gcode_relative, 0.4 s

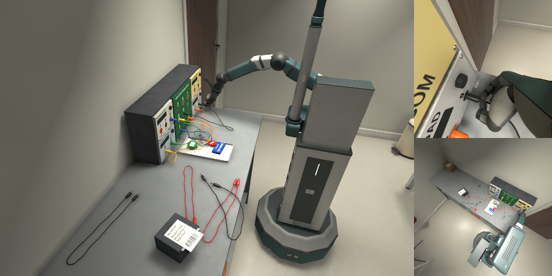R 109 737 39, -53 52 -67, 76 -5 -64, 0, tips 15 38 105, 20 51 107, 6 44 64. Base. Camera -1319 263 857, 78 24 -58, 30 -95 0

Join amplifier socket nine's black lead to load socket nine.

G91 G1 X0.9 Y-5.7 Z-0.3 A-0.2 B0.1 C-0.3 S0.3
M100 (thumb) -0.5 -12.8 4.9
M100 (index) -2.6 16.0 5.7
M100 (middle) 0.0 0.2 6.0
